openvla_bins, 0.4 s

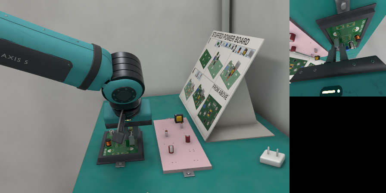R -36 101 707, 4 62 79, -100 9 -2, 12. Camera 344, -8 -95 -29

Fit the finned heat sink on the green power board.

128 131 128 128 128 128 18
